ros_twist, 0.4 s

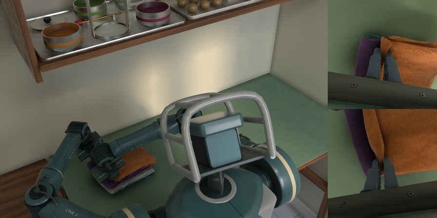R 479 123 83, 37 -19 -91, 14 -96 25, 8. L 600 143 83, 22 -24 -95, 13 -95 27, 8. Base. Camera -450 388 1075, 71 -38 -59, -50 -87 -4

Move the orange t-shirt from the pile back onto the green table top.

right_twist: {linear: {x: 0.001, y: -0.006, z: 0.009}, angular: {x: 0.01, y: -0.01, z: -0.02}}
right_gripper: {position: 0.007}
left_twist: {linear: {x: 0.001, y: -0.008, z: 0.009}, angular: {x: 0.01, y: 0.00, z: -0.01}}
left_gripper: {position: 0.007}
cmd_vel: {linear: {x: 0.000, y: 0.000}, angular: {z: 0.000}}
